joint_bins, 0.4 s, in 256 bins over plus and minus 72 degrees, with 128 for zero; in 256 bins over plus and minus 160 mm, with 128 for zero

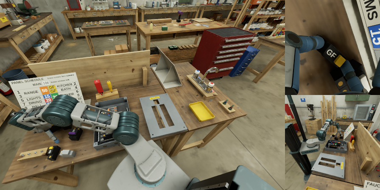R joints 2 -47 55 65 24 42 120, 700 323 64, 41 -2 -91, -6 -100 0, 47, tips 0 -33 158, 124 0 138, 0 33 158, -124 0 138. Torso joints 575. Base. Head -43 46. Camera -1 108 749, 51 -48 -72, -68 -73 0

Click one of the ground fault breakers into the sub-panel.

128 128 128 128 128 128 128 39 128 127 127 125 128 130 128 127 126 131 128 131 128 128 128 128 128 128
